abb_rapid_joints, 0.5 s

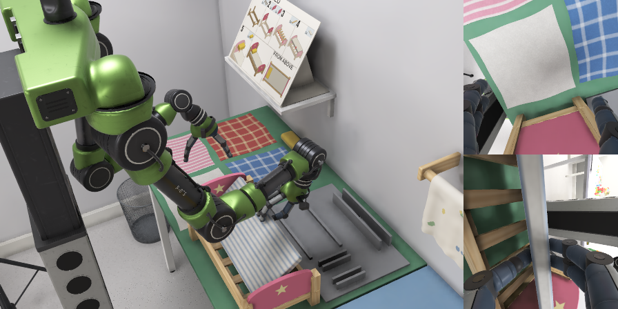R joints -13 19 80 6 -113 -163, 433 -95 179, -81 5 -58, -58 0 81, 15, tips 0 -16 144, 12 15 146, -12 16 145. L joints 16 -17 129 25 -80 142, 394 260 187, 0 0 -100, 90 -43 0, 126, tips 0 75 145, 12 -74 147, -12 -74 147. Torso joints 716. Base. Camera -46 -1121 1292, 28 74 -61, 91 -41 -8
T_ROB_R: MoveAbsJ [-13.3,19.5,79.8,5.6,-112.7,-163.1], vmax, fine, tool0;
T_ROB_R: g_MoveTo 14.6;
T_ROB_R: Set_thumb [0.0,-16.2,143.9];
T_ROB_R: Set_index [11.5,15.5,145.7];
T_ROB_R: Set_middle [-11.5,15.5,145.0];
T_ROB_L: MoveAbsJ [15.6,-17.0,128.7,25.2,-80.4,141.9], vmax, fine, tool0;
T_ROB_L: g_MoveTo 126.1;
T_ROB_L: Set_thumb [0.0,75.2,145.4];
T_ROB_L: Set_index [11.5,-74.1,146.5];
T_ROB_L: Set_middle [-11.5,-74.1,146.5];
Set_torso [715.9];
Set_base [0.0,0.0,0.0];

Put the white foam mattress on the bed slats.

T_ROB_R: MoveAbsJ [-12.8,22.2,71.1,6.6,-111.6,-163.6], vmax, fine, tool0;
T_ROB_R: g_MoveTo 0.0;
T_ROB_R: Set_thumb [0.0,1.3,136.5];
T_ROB_R: Set_index [11.5,-2.1,138.5];
T_ROB_R: Set_middle [-11.5,-1.2,137.3];
Set_base [-0.1,0.0,0.0];
